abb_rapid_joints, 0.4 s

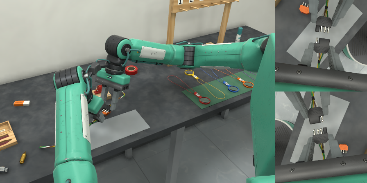R joints 59 34 -51 104 -105 93 -19, 599 -117 103, 9 37 -93, 97 -24 0, 32. L joints 73 16 -68 84 -93 86 139, 613 -50 101, -10 -39 -91, -97 26 0, 32. Torso joints 560. Camera 297 539 682, 23 -78 -59, -96 -29 1
T_ROB_R: MoveAbsJ [58.8,34.5,-50.8,103.6,-104.6,92.9,-18.9], vmax, fine, tool0;
T_ROB_R: g_MoveTo 32.0;
T_ROB_L: MoveAbsJ [72.7,15.9,-68.3,83.6,-93.2,86.1,138.7], vmax, fine, tool0;
T_ROB_L: g_MoveTo 31.8;
Set_torso [559.7];

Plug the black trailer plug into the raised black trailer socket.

T_ROB_R: MoveAbsJ [58.8,34.3,-50.9,103.6,-104.6,92.9,-19.0], vmax, fine, tool0;
T_ROB_R: g_MoveTo 22.1;
T_ROB_L: MoveAbsJ [72.8,16.0,-68.4,83.8,-93.4,86.0,139.0], vmax, fine, tool0;
T_ROB_L: g_MoveTo 0.4;
